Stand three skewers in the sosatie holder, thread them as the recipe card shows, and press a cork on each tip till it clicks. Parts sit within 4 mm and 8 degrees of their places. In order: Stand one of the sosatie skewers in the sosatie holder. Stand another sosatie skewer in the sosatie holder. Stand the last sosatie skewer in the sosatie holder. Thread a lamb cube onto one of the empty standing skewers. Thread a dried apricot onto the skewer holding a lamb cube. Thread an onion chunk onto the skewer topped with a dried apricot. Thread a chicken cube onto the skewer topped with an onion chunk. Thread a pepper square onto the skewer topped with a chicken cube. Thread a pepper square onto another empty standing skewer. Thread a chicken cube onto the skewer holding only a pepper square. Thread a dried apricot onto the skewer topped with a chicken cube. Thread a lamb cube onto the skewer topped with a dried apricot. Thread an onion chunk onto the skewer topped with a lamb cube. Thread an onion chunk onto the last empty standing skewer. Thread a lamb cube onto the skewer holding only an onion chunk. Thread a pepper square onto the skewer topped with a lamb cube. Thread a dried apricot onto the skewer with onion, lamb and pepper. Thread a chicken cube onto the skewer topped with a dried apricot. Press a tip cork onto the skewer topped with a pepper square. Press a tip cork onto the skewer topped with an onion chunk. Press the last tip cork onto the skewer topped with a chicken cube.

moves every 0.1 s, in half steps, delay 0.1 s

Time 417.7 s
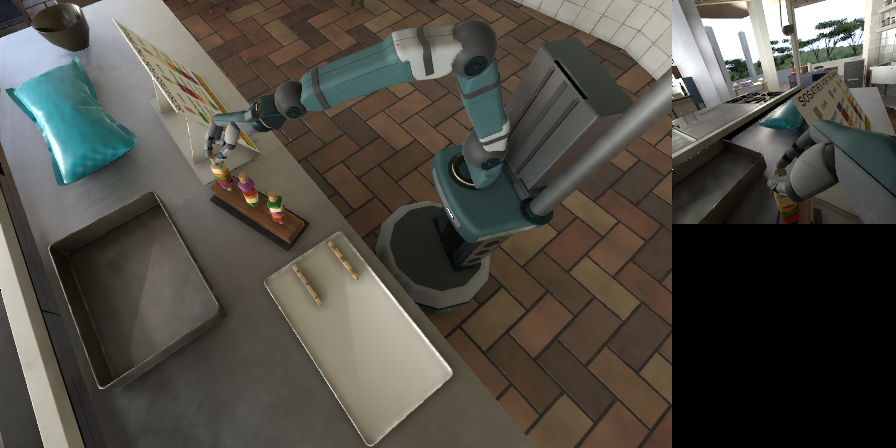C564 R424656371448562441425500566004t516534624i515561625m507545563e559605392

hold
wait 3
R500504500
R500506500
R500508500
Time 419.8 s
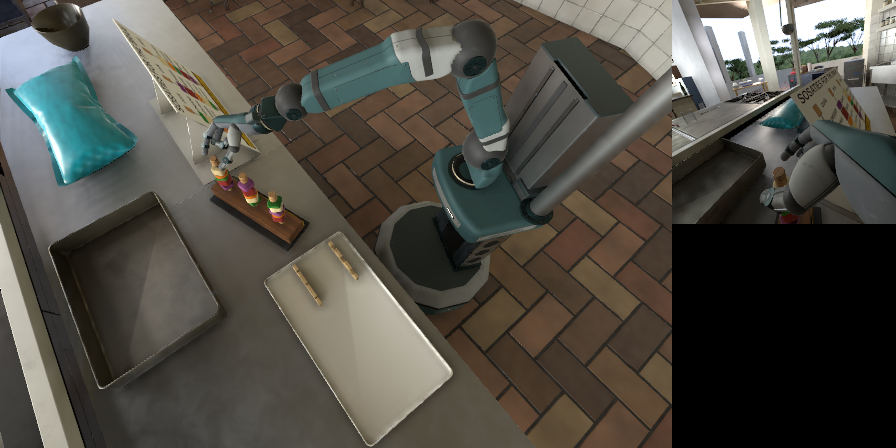C564 R424658371448562441425500566031t516515625i515579626m507542570e559605392

hold
Rm500501502
hold
hold
R501492502
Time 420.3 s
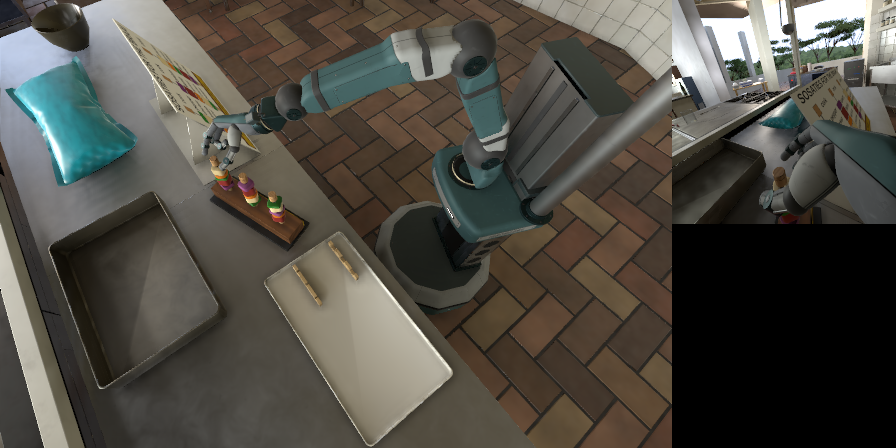C564 R424658371448562441425500566032t516514624i515579626m507544574e559605392

R506480508500502500500
R517468515
R527458522500504500500
R541452532500506500500
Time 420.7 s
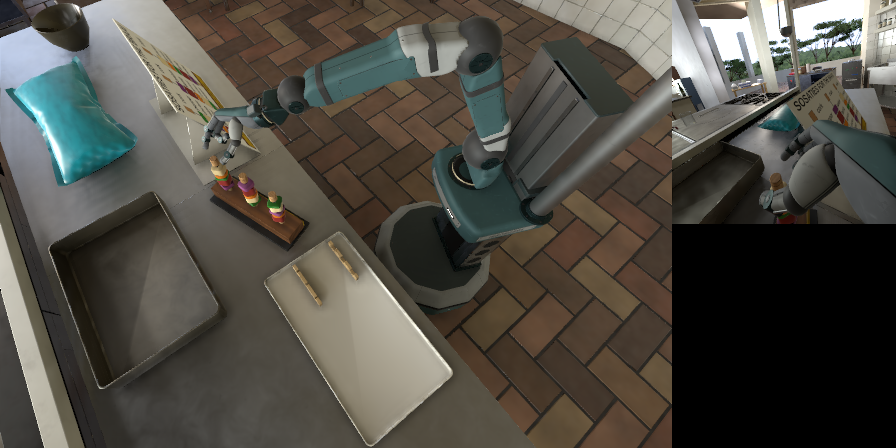C564 R426653373447562441425500567033t516514624i515579626m507544574e561604393

R557448542500506500500
R566448547500508500500
R563454544501508498500
R549466534501506498500
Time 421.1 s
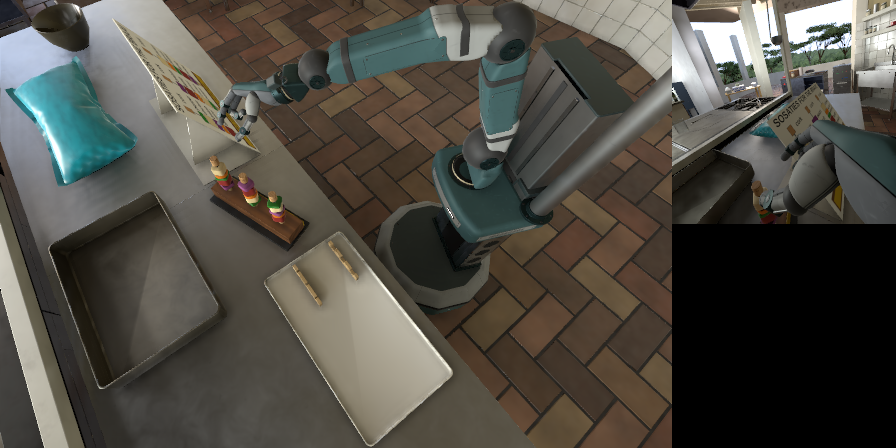C564 R439641383444561444429500571032t516514624i515579626m507544574e578598395

R531478523
R517488513501502498500
R509494506
hold
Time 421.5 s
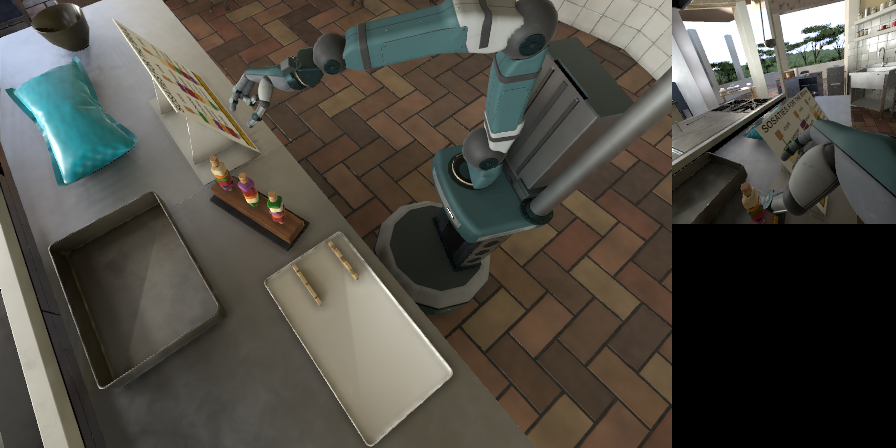C564 R444638386443562445431500572032t516514624i515579626m507544574e583597395

hold
hold
hold
hold
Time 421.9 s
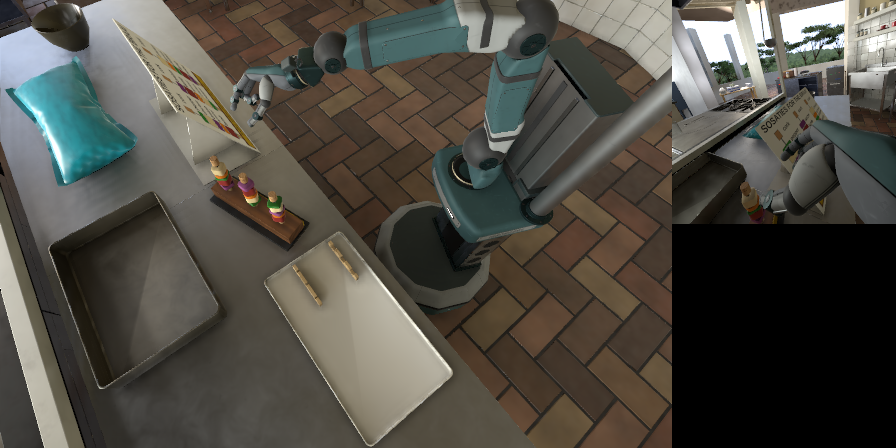C564 R444638386443562446431500572032t516514624i515579626m507544574e583597395

hold
hold
hold
hold
